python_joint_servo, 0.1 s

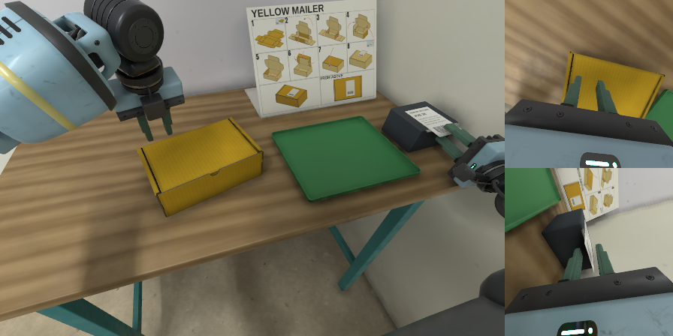R joints 93 97 -100 104 -70 -41 69, 513 -604 896, 99 -14 1, -1 -1 100, 26. L joints 119 8 -73 67 68 -101 69, 639 44 958, 23 6 -97, 25 -97 0, 28. Torso joints 353. Base. Head -17 46. Camera 210 -23 1254, 66 -20 -72, -29 -96 0
right.servo_j([1.623, 1.685, -1.746, 1.814, -1.223, -0.716, 1.211])
right.gripper.move(0.026)
left.servo_j([2.083, 0.132, -1.267, 1.165, 1.191, -1.758, 1.212])
left.gripper.move(0.028)
torso.move(0.353)
base.move(0.000, 0.000, 0.000)
head.move(-0.295, 0.802)

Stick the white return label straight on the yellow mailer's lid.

right.servo_j([1.624, 1.680, -1.743, 1.809, -1.219, -0.714, 1.210])
head.move(-0.294, 0.803)
